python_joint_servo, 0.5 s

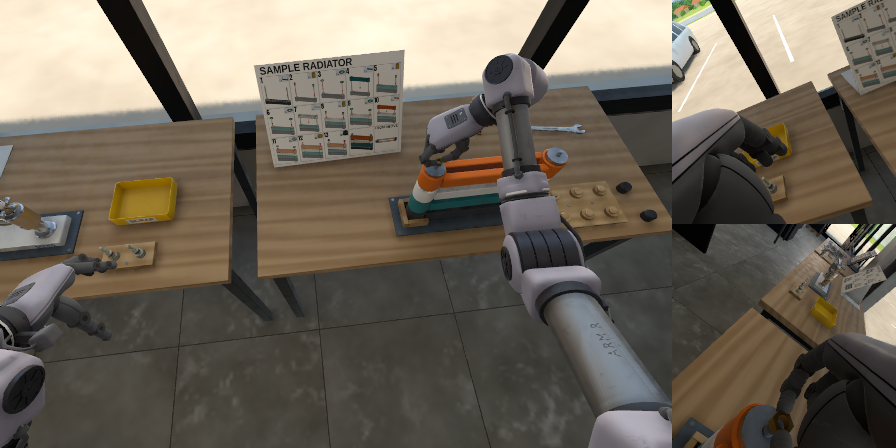R joints 46 24 64 56 -107 -78, 585 -375 258, 0 -1 -100, 18 98 -1, 6, tips 16 31 108, 22 58 109, 5 45 64, -12 42 57, -28 40 52. L joints 6 36 136 38 -93 33, 449 311 336, 0 -20 -98, -100 0 0, 96, tips 15 12 123, 26 -105 124, 5 -106 125, -16 -106 122, -40 -102 103. Torso joints 602. Base. Head -17 64. Camera 219 -18 873, 42 -13 -90, -30 -96 0
right.servo_j([0.794, 0.418, 1.122, 0.983, -1.871, -1.355])
right.gripper.move(0.006)
right.move_thumb(0.016, 0.031, 0.108)
right.move_index(0.022, 0.058, 0.109)
right.move_middle(0.005, 0.045, 0.064)
right.move_ring(-0.012, 0.042, 0.057)
right.move_little(-0.028, 0.040, 0.052)
left.servo_j([0.100, 0.629, 2.367, 0.669, -1.625, 0.571])
left.gripper.move(0.096)
left.move_thumb(0.015, 0.012, 0.123)
left.move_index(0.026, -0.105, 0.124)
left.move_middle(0.005, -0.106, 0.125)
left.move_ring(-0.016, -0.106, 0.122)
left.move_little(-0.040, -0.102, 0.103)
torso.move(0.602)
base.move(0.000, 0.000, 0.000)
head.move(-0.300, 1.120)

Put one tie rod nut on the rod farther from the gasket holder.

right.servo_j([0.790, 0.409, 1.081, 0.969, -1.843, -1.389])
right.gripper.move(0.000)
right.move_thumb(0.017, 0.035, 0.107)
right.move_index(0.021, 0.053, 0.107)
right.move_ring(-0.011, 0.041, 0.058)
right.move_little(-0.027, 0.039, 0.053)
left.servo_j([0.099, 0.627, 2.367, 0.668, -1.625, 0.571])
head.move(-0.298, 1.120)
